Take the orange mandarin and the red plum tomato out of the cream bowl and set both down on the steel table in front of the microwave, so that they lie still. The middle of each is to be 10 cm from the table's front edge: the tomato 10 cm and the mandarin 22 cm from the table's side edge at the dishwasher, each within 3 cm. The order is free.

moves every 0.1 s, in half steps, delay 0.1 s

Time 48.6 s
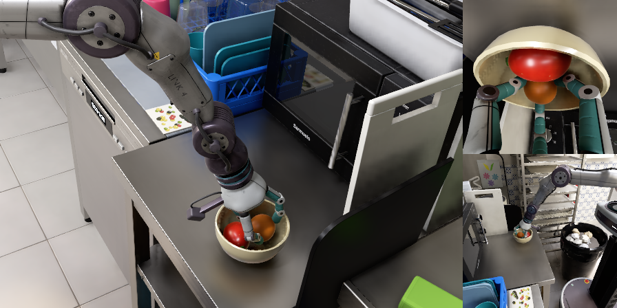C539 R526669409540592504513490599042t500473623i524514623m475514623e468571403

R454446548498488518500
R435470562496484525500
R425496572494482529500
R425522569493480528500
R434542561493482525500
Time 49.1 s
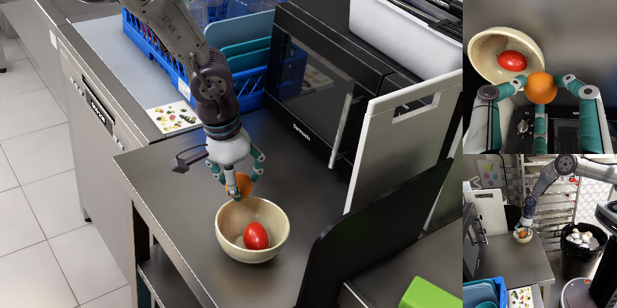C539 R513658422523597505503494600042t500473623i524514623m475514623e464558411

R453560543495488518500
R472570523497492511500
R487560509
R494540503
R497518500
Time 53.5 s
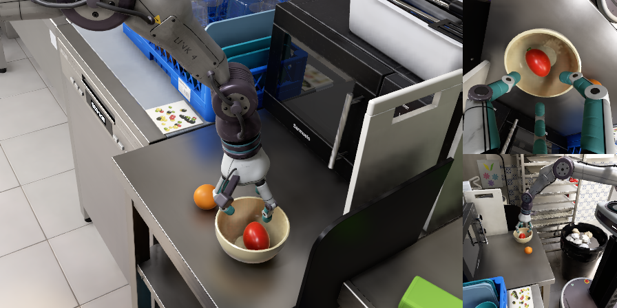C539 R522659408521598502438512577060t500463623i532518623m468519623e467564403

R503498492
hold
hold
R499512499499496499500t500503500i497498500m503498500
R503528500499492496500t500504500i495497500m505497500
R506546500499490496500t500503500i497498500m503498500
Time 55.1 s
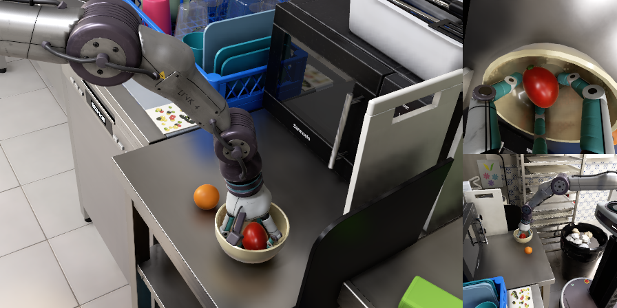C539 R525677407524597502431516570053t500467624i529517623m471517623e468583402

hold
Rt500506500i496498500
Rt500503499i496498499m504498499
Rt500507497i492495497m508495497
Rt500510496i487493495m513493495
hold
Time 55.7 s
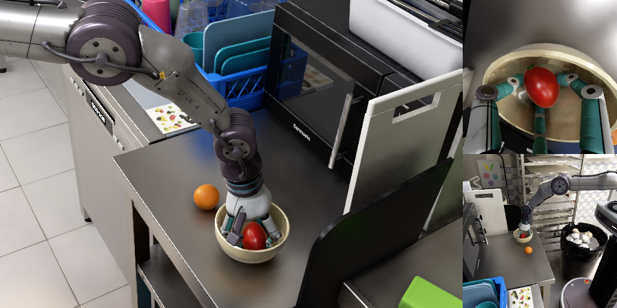C539 R525677407524597502431516570047t500470623i527516623m474515623e468583402

hold
R501486499
R503470497
R504448496
R503430500
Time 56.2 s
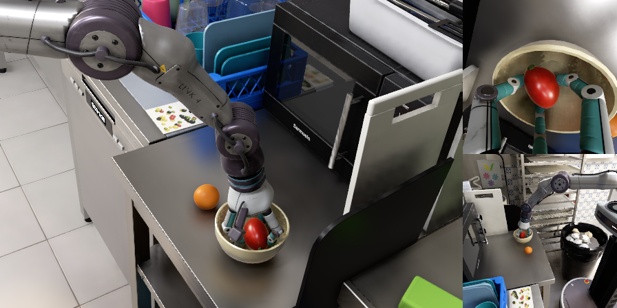C539 R526673407524597502431516570046t500471623i527515623m475515623e468580402

R489428518500496503500
R473436541500490503500
R453462562500484506500
R437486577498480507500
R431498585498478507500
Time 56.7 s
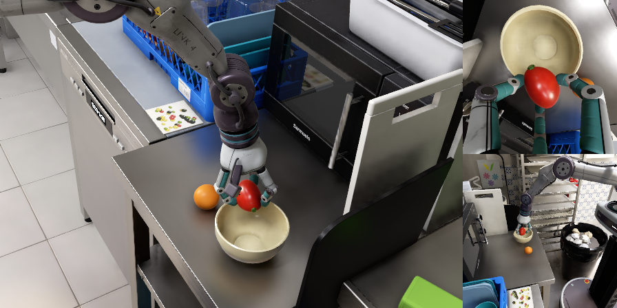C539 R519658417521598503424514564046t500471623i527515623m475515623e466564407

R430500586498476507500
R430502586497476508500
R428502585497476508500m511495497
R430502586498474507500m511495497
R431506585498474507500m511495497
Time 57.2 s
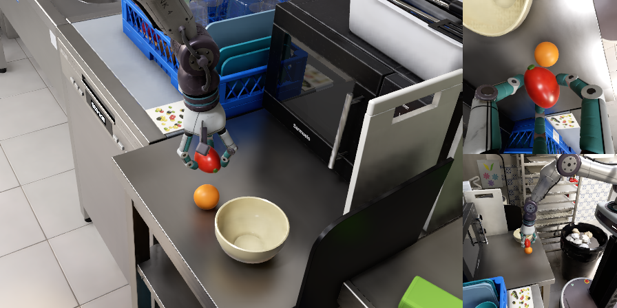C539 R501659440513599505411510545046t500471623i527515623m475515623e460557421

R437520577497476506500m512495497
R445538564497480506500m512495497
R463558545498486504500m512495497
R478568526499490501500m512495497
R490556509m512495496
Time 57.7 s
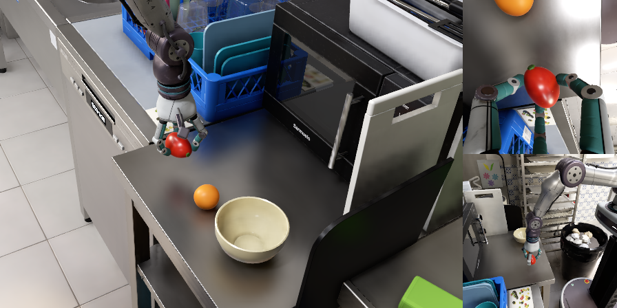C539 R487669457508600505404506528046t500471623i527515623m475515623e455563435

R496536501m512495496
R499516499m512495496
Rm512495497
R500498497m512495497
Rm512496497
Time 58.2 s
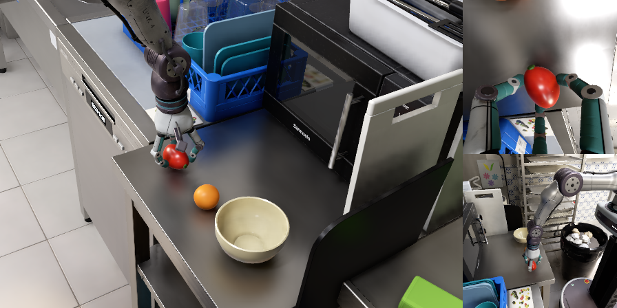C539 R486676458508600505404506527045t500471623i527515623m475515623e455571437

Rm512495496
Rm512496496
Rm512496496
Rm512496496
R500498494m512496496
Rm512496496
R500498497m512496496
Rm512496496
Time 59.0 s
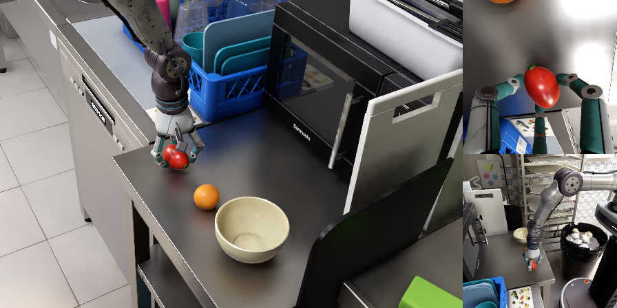C539 R487676457508600505404506527045t500471623i527515623m475515623e456570437

R501500499i488493496m512496496
R503504500m512496496
R504506502m512496497
R503506500m512496497
R500506497m512496497
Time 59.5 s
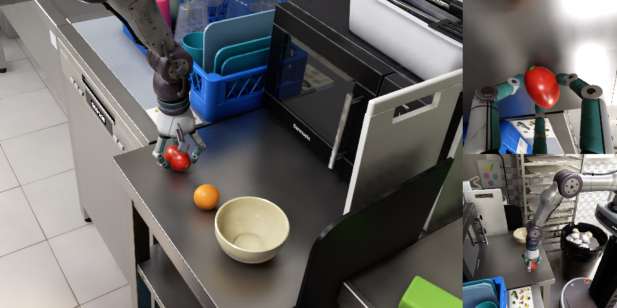C539 R487677458508600505404506527045t500471623i527515623m475515623e456572437

R499506496t500508498m512496496
R500498497m512496496
Rm512496497
Rm512496497
Rm512496497
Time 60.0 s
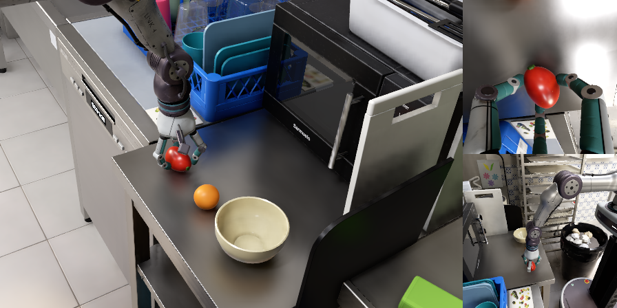C539 R487678458508600505404506527045t500471623i526515622m475515623e456573437

Rm512496497
Rm512496497
Rt500507498i489493497m510497497
Rt500503499i496497499m504499499
Rt500499500i501500500m499500500
Rt500497500i502501500m498501500
Rt500495500i504502500m496502500
R499490496t500485500i512507500m487508500
R499478496t500475500i523513500m477513500
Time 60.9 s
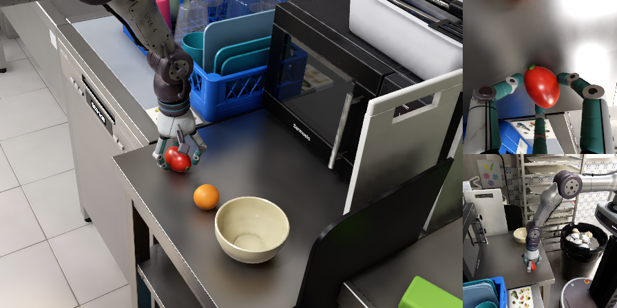C539 R487677458508600505404506527051t500468623i529517623m472516623e456573437

R499458499t500467500i527516501m470517500
R499440499t500477501i522513500
R496428496t500488500i512507499
R493424493t500496499
R486426488
